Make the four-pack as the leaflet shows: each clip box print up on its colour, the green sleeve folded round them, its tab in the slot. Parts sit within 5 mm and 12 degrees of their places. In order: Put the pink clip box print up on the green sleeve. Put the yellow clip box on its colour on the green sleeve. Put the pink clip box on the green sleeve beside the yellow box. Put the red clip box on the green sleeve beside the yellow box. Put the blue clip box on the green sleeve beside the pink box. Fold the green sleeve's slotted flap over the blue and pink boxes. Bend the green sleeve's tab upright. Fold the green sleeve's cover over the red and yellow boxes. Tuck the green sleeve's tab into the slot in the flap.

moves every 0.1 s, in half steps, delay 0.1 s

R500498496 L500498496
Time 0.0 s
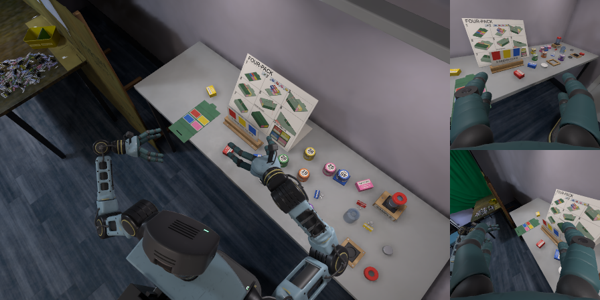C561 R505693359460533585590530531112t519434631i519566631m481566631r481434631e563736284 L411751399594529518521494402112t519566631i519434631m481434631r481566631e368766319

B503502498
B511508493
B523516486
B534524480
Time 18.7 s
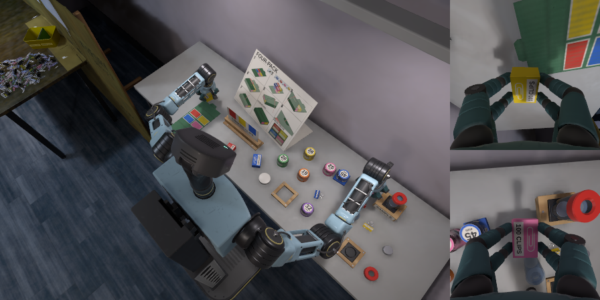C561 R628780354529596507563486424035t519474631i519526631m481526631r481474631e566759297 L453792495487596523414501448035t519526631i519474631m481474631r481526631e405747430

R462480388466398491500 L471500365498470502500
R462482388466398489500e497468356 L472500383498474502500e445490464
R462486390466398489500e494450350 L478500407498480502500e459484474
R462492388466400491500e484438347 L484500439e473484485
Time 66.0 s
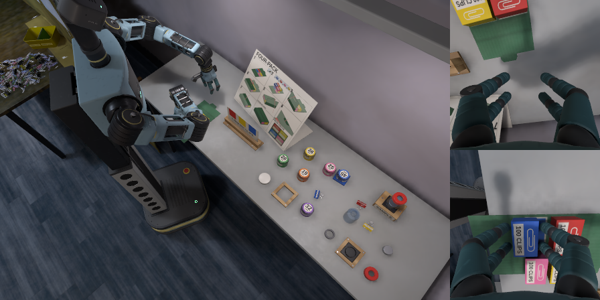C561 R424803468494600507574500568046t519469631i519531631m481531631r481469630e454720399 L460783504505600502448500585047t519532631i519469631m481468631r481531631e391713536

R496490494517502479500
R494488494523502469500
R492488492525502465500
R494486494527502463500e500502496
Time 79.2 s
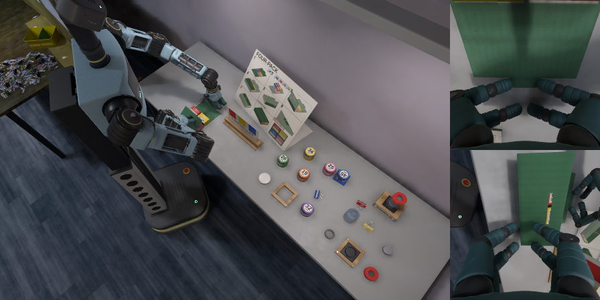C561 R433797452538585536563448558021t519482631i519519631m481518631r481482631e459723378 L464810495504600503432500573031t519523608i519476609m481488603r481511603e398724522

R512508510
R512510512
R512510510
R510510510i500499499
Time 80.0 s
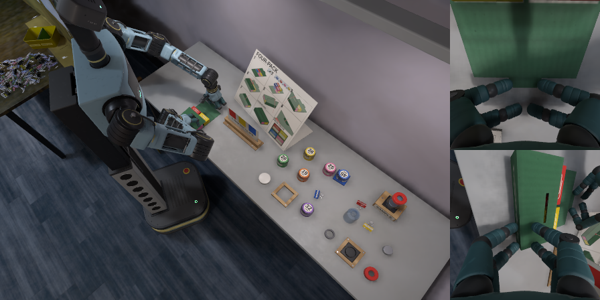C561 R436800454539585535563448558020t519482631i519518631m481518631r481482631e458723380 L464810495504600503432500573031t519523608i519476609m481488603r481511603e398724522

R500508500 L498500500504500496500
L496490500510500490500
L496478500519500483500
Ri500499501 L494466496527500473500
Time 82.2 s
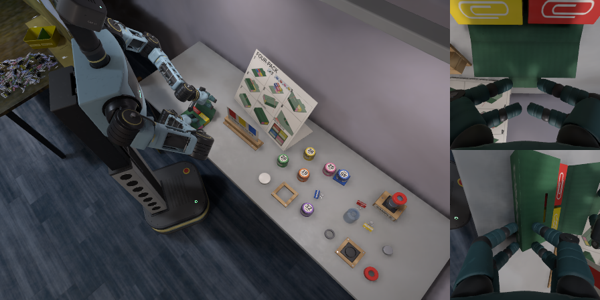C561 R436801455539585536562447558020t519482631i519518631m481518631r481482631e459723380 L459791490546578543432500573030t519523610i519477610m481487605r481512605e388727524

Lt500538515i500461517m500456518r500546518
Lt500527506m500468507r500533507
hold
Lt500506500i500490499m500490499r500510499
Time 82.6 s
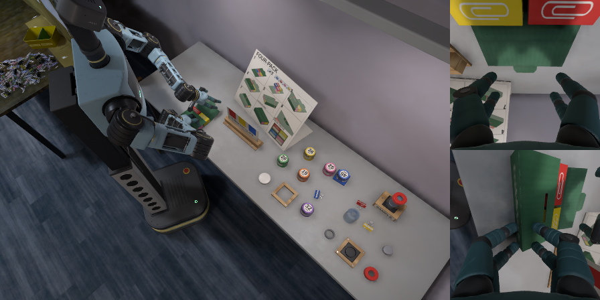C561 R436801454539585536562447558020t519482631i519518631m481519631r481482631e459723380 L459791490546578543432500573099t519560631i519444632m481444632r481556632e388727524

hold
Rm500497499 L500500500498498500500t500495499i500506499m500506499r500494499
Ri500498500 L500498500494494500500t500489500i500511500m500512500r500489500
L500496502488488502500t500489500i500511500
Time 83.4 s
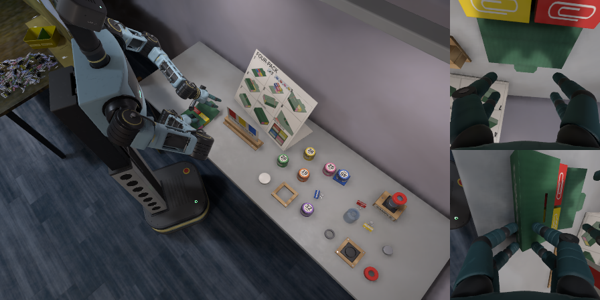C561 R436801455539585536562447558020t519482631i519518631m481518631r481482631e459723380 L459791491542582539426506567083t519549631i519450632m481451631r481551632e387726525

L500490506468466505500t500489500i500511500m500511500r500490500
Ri500499500 L500490506468464507500t500489500i500511500m500511500r500490500
L500490508468464509500t500488500i500511500m500511500r500490500e500494508
L502492508470462509500t500488500i500512500m500512500r500489500e502494506
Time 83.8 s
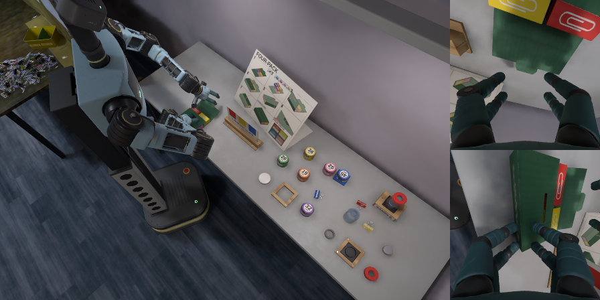C561 R437801455539585536562447558019t519482631i519517631m481518631r481482631e459723380 L458790491533589531415514551057t519536631i519463632m481463632r481540632e386726526

L502492506470462511500t500487499i500512499m500512499r500488499
Rm500499500 L502492506472462511500t500487499i500513499m500513499r500487499
L500492506471460513500t500492500i500513500m500513500r500487500
Ri500500501 L500494506473460513500t500495500i500505500m500505500r500488500
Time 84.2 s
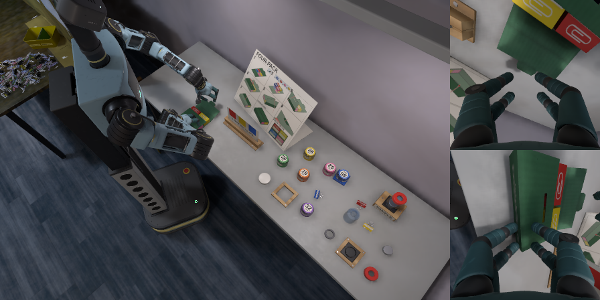C561 R437801455539585536562447558019t519482631i519517631m481517631r481482631e459723380 L459789493522595521406516529028t519521631i519476631m481476631r481527631e386725527

L500496506475460515500t500497500i500505500m500505500r500495500
L500498506475460515500i500503500m500503500r500495500
Ri500501500 L502500508477460517500t500496499i500508498m500508498r500494498
Rm500499500 L502502508477460517500t500499500i500502500m500502500r500498500
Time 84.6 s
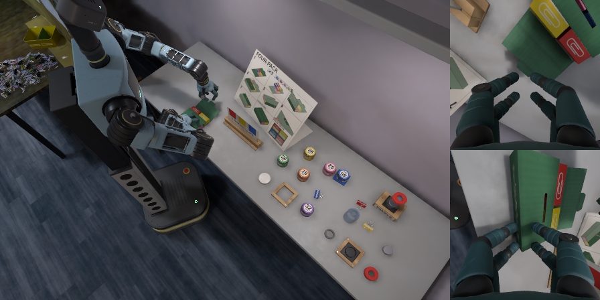C561 R437801455539585536562447558020t519482631i519518631m481518631r481482631e459723380 L458788493511599511401511505015t519515631i519484631m481484631r481517631e387726526

L502502508479460517500t500494498i500508497m500508497r500491497
L500504508481458519500t500501501i500499501m500498501r500500501
L500506506483458521500i500498501
L500506506483458521500t500503501r500503501
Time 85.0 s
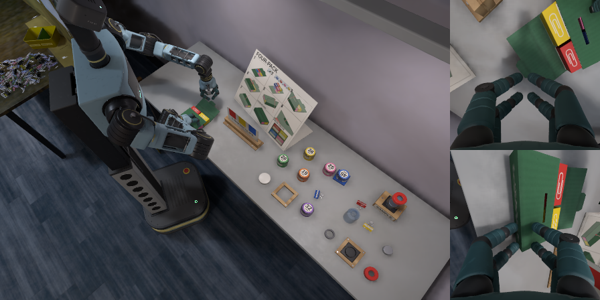C561 R437801455539585536562447558020t519482631i519518631m481518631r481482631e459723380 L458789495500600500402500482006t519511630i519489630m481490630r481511630e388727524

Ri500501501 L502506506485460523500
L502506506485460523500
L500506506487462524500
Rm500500501 L500506506489462524500
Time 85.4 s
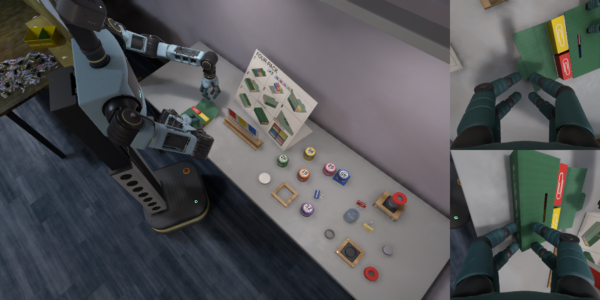C561 R437801455539585536562447558020t519482631i519518631m481518631r481482631e459723381 L458790496489599489409485461012t519514631i519486631m481486631r481514631e391728522

L500506506491466524500
L500506504491470522500
Rm500499500 L500506504493474518500
L500504502495478516500
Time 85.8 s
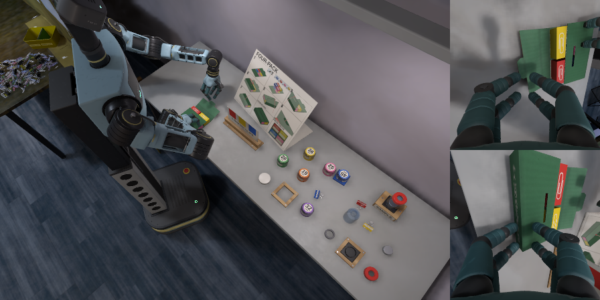C561 R437801455539585536562447558021t519482631i519519631m481519632r481482631e459723381 L458791497479596480421471445012t519514631i519486631m481486631r481514631e395728519

Ri500499500 L500504502497482514500
L500502502498486510500
hold
hold
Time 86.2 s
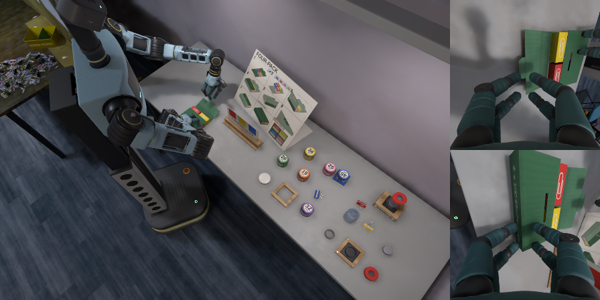C561 R437801455539585536562447558021t519482631i519519631m481519631r481482631e459723381 L458792497474593475431464438012t519514631i519486631m481486631r481514631e398728517

Rm500498499 L498500498500498502500
hold
hold
hold
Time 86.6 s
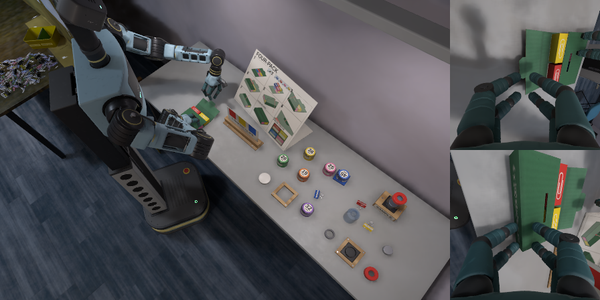C561 R437801455539585536562447558021t519482631i519519631m481519631r481482631e459723380 L458792497473593474432462437012t519514631i519486631m481486631r481514631e398728517

Ri500498500 L498514500t500502500i500498500m500498500r500502500
Rm500498500 L498530498
L496546498
L496550496
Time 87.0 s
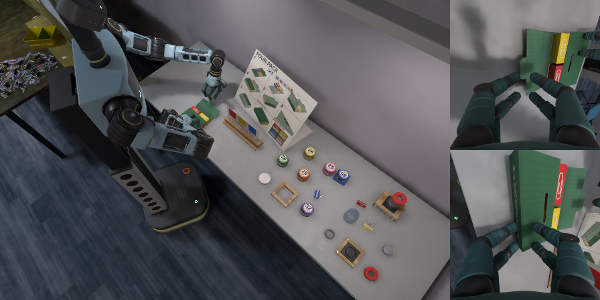C561 R437801455539585536562447558021t519482631i519519631m481519631r481482631e459723380 L458794497472593474433462437014t519515631i519485631m481485631r481515631e398728516

L492546494
L488536490
L481520481504500496500
L475504477506500492500
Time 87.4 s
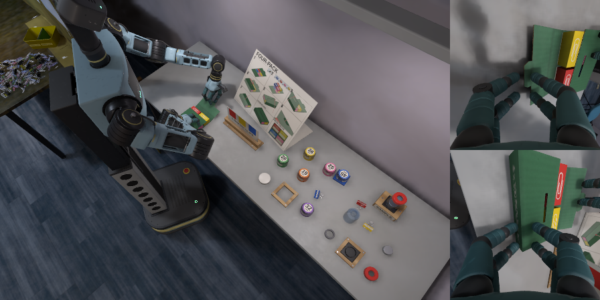C561 R437801455539585536562447558021t519482631i519519631m481518631r481482631e459723380 L457801496472592474433462437016t519516631i519484631m481484631r481516631e399729514

Ri500498499m500497499 L473492477510500488500
L477488479513500486500
L481490483519500479500
L486494487527500471500e451504522
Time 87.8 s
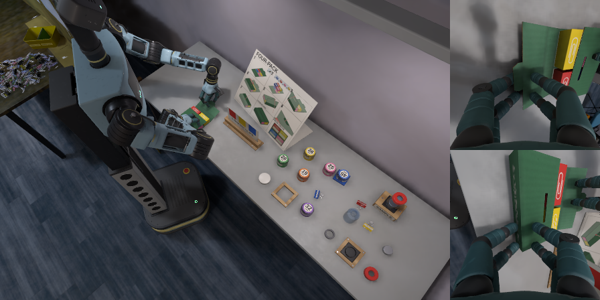C561 R437801455539585536562447558020t519482631i519518631m481518631r481482631e459723380 L454801493477595479431469435016t519516631i519483631m481484631r481516631e393731515

Ri500498500m500498500 L488498490531500465500i500501500
L490500490533500463500
L492504492533500463500i500503499
L494504494531500467500
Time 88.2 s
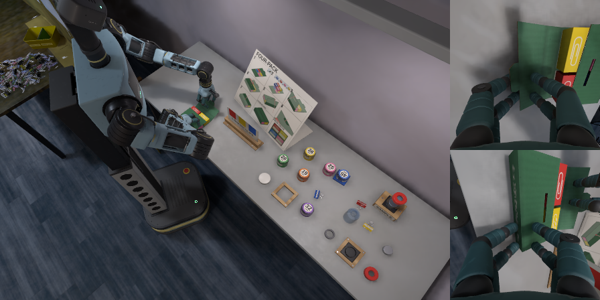C561 R437801455539585536562447558021t519482631i519518631m481518631r481482631e459723381 L453801492494600494427492432018t519516631i519482632m481484631r481515631e384732519

L504504502517500483500i500504498
L514502511498500500500i500504499m500502499r500501501
Rm500497500 L517506515490500510500t500499500i500504499
L517510515488500512500i500504499
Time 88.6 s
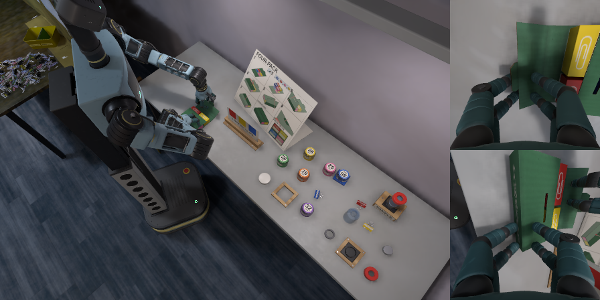C561 R437801455539585536562447558021t519482631i519519631m481519631r481482631e459723381 L453801492505600505427508432019t519517631i519483631m481483632r481517631e381732519

Ri500497500 L510514508t500497499i500505498m500505499r500494498
L504516502500500500500t500494498i500509497m500509497r500489496
L496512498508500490500t500495498i500508497
L492506494515500485500t500501501i500499500m500497501r500498500
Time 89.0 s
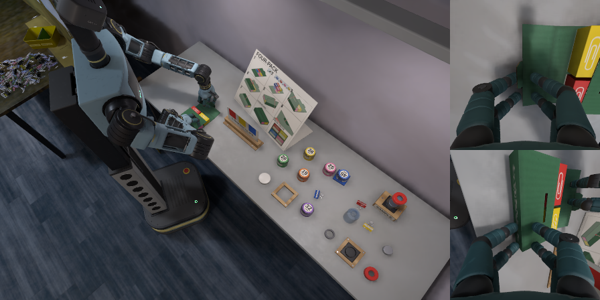C561 R437801455539585536562447558020t519482631i519518631m481518631r481482631e459723381 L455803494500600500427500431013t519514630i519485631m481487630r481517631e384732518

Ri500497499 L488500490515500483500t500504502
L485496485511500486500t500505502i500497501r500505502
L485496483504500494500
L485500485498502502500t500504501r500503501
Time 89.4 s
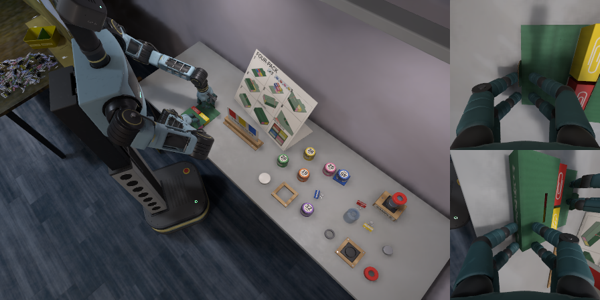C561 R437801455539585536562447558020t519482631i519518631m481518631r481482631e459723381 L454803493508599507428511432015t519514631i519483631m481486631r481514630e381733519

L486502487494500510500t500503501r500503501
L488504490489500514500i500503499r500502501
Rm500498499 L492504492490500512500i500504499
L494502494r500501500
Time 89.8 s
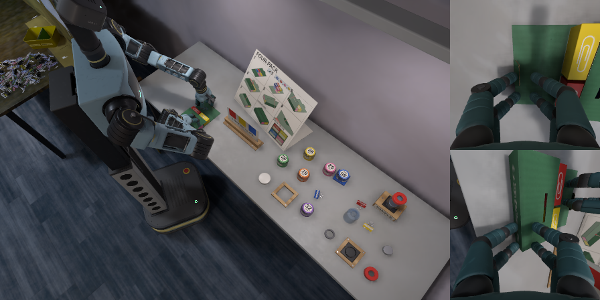C561 R437801455539585536562447558020t519482631i519518631m481518631r481482631e459723381 L452804491506600505428508432020t519516631i519480632m481485631r481516631e380733518

Li500506498
hold
Li500507498
Ri500498500 Li500507498r500499500
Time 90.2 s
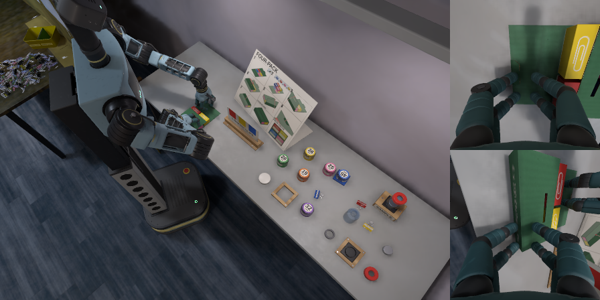C561 R437801455539585536562447558020t519482631i519518631m481518631r481482631e459723380 L451804490503600502427503431020t519517632i519481632m481485631r481517631e381733518

Lt499500500
hold
Lt500499500i500505499
hold
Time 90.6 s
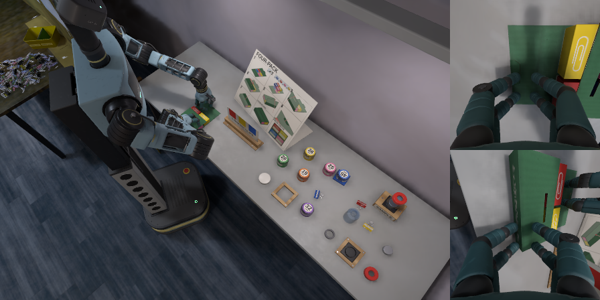C561 R437801455539585536562447558020t519482631i519518631m481518631r481482631e459723380 L451804490503600502427503431015t518517632i519486630m481485631r481516631e381733518

Li500502500
Lt500502499i500497500m500497500r500503500
L504496502496500506500t500503499i500496500
L508488508489500514500i500494501m500497500
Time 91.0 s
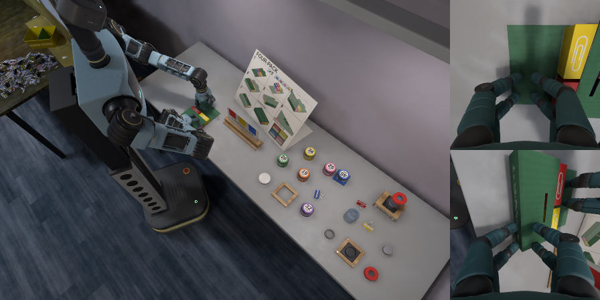C561 R437801455539585536562447558020t519482631i519518631m481518631r481482631e459723380 L451804490502600502427503432012t518517631i519488630m481484631r481516631e381733518

Rm500498500 L514484513481500521500t500503500i500492501m500496500r500504500
L517486517475500527500t500503500i500491501m500496500r500504500
L517494515473500529500t500504501m500495500r500504500
L512502510471500531500t500503500i500496500m500497500r500503500
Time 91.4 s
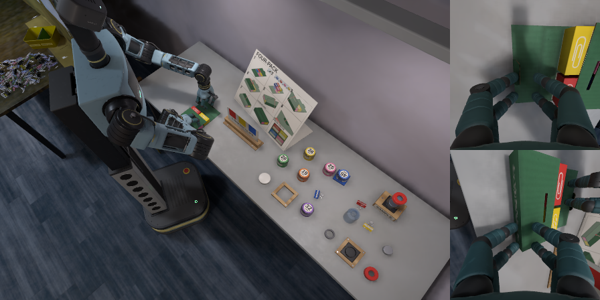C561 R437801455539585536562447558020t519482631i519518631m481518631r481482631e459723380 L452802492493600494427491432024t518520631i519480631m481480631r481520631e385732518

L500504498473500527500
L487500485479500521500
L475486481490500510500
L469468483498500502500
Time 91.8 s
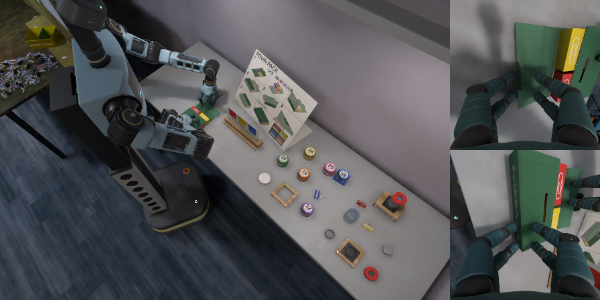C561 R437801455539585536562447558020t519482631i519518631m481518631r481482631e459723380 L453802492478595479431469435030t518523631i519477631m481477631r481523631e392731516

L465450481504500494500
L463440475506500492500e459494528
L461440469508500492500
L459448462506500494500
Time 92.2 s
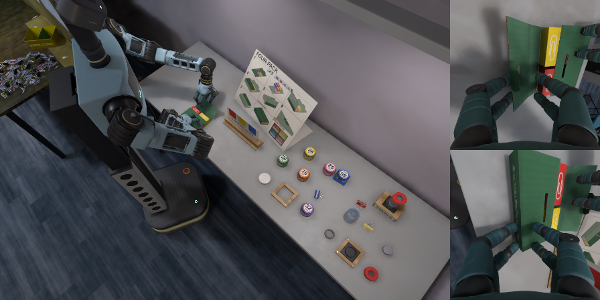C561 R437801455539585536562447558020t519482631i519518631m481518631r481482631e459723380 L448796489479596479430470435031t518523631i519476631m481477631r481523631e386732518

L457462462504500496500i500501500
L459474462504500496500
L463488465504500496500
L467496469506500494500
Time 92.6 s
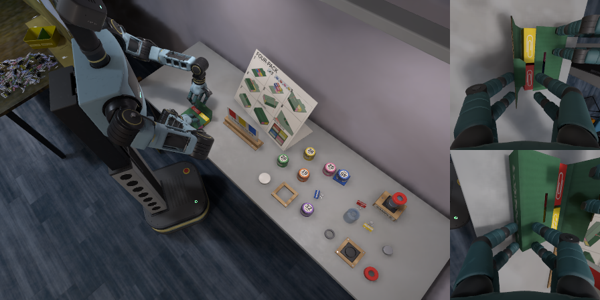C561 R437801455539585536562447558020t519482631i519518631m481518631r481482631e459723380 L442789483482597483429475434031t518523631i519476631m481476631r481523631e381731521

Rm500497500 L469506471508500492500
L471510473510500490500
L473516475510500490500
L477518477510500488500i500501500
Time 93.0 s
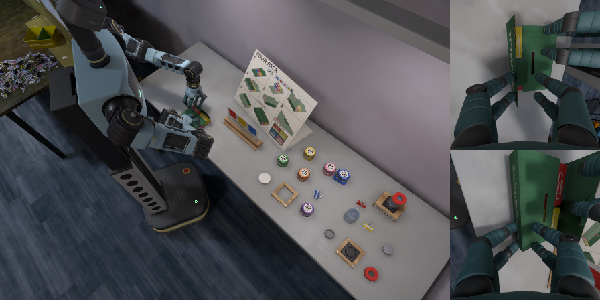C561 R437801455539585536562447558020t519482631i519518631m481518631r481482631e459723380 L437789479486598487429481433031t518523631i519477631m481477631r481523631e377732521

Ri500497499 L479520479510500488500
L483522481510500488500
L486518487508500490500i500501501
hold
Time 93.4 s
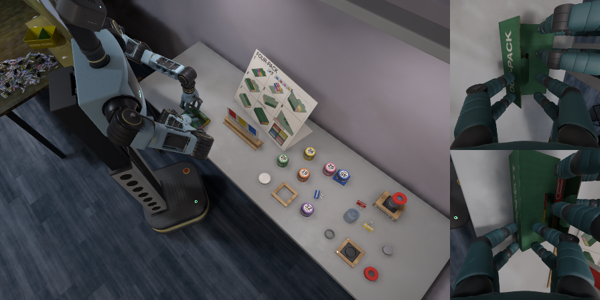C561 R437801455539585536562447558020t519482631i519518631m481518631r481482631e459723381 L434792476492599493428490432030t518523631i519477631m481477631r481523631e373733520

Lm500501500
Rm500498499
Ri500498500 L498502498
Lm500499500
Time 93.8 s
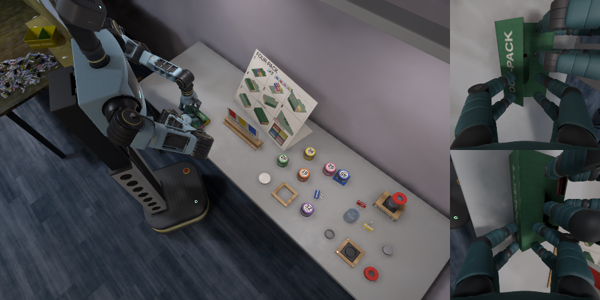C561 R437801455539585536562447558020t519482631i519518631m481518631r481482631e459723381 L433794475495600495427493432029t518523631i519478632m481477631r481523631e372733520

Li500499500
hold
hold
L506496504
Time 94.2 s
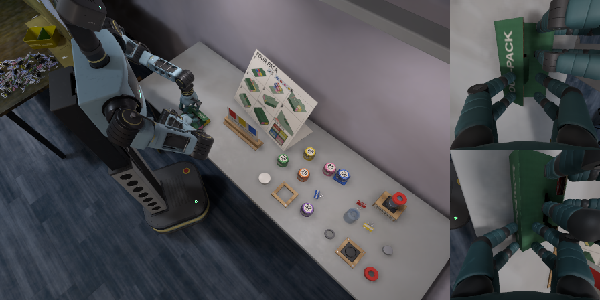C561 R437801455539585536562447558020t519482631i519518631m481518631r481482631e459723380 L433794475495600495427493432030t518523631i519478631m481477631r481523631e372733520

L516488511i500499500
L514494509
L504506500
L496514494i500499499
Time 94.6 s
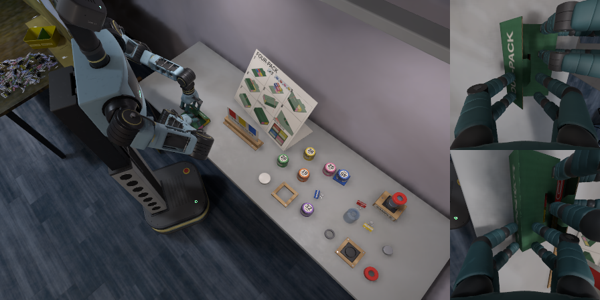C561 R437801455539585536562447558020t519482631i519518631m481518631r481482631e459723380 L435793476495600495427493432030t518523631i519477631m481477631r481523631e373733520

Rm500498500
L494506496
hold
hold
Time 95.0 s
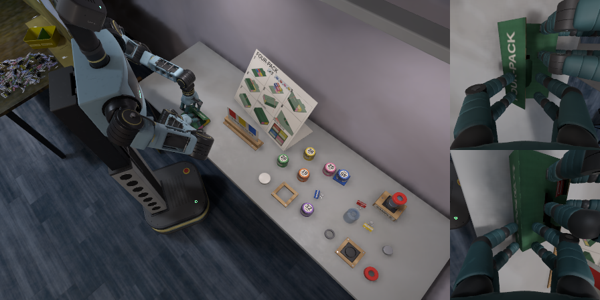C561 R437801455539585536562447558020t519482631i519518631m481518631r481482631e459723380 L434794476495600495427493432031t518523631i519476630m481477631r481523631e373733519

Lm500501500
Li500501501
hold
L500500502
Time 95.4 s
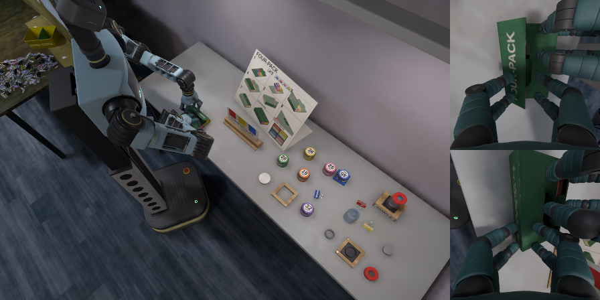C561 R437801455539585536562447558020t519482631i519518631m481518631r481482631e459723380 L434794476495600495427493432031t518523631i519476631m481476631r481523631e373733519

Ri500498500 L506494508
L510494510
L506500506
L500508500
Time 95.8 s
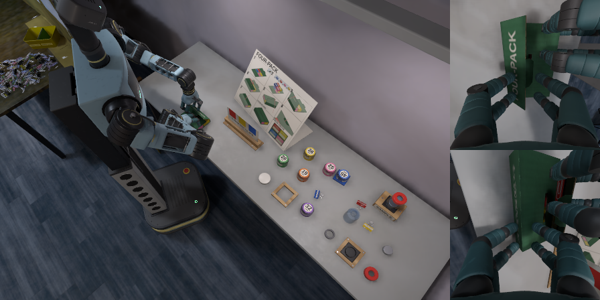C561 R437801455539585536562447558020t519482631i519518631m481518631r481482631e459723380 L435794477495600495427493432030t518523631i519477631m481477631r481523631e373733520

L496510496
hold
hold
hold
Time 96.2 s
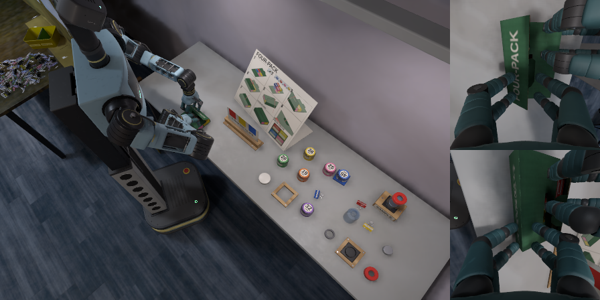C561 R437801455539585536562447558020t519482631i519518631m481518631r481482631e459723380 L435795477495600495427493432030t518523631i519477631m481477631r481523631e373733519

Rm500497499 Li500499500
Lm500500501
L500500500
L506496506m500499501
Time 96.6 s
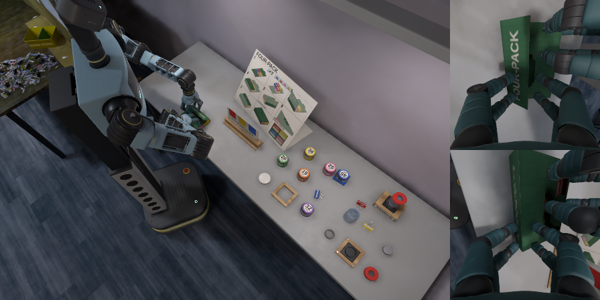C561 R437801455539585536562447558020t519482631i519518631m481518631r481482631e459723380 L435795477495600495427493432030t518523631i519477631m481478631r481523631e373733519

L510494508
L506500504
L500508500m500499500
L496508496
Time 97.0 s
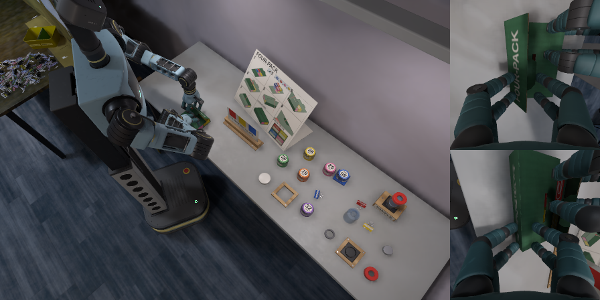C561 R437801455539585536562447558020t519482631i519518631m481518631r481482631e459723380 L436795478495600495427493432030t518523631i519477631m481477632r481523631e373733520

L496506496
hold
hold
Li500501500
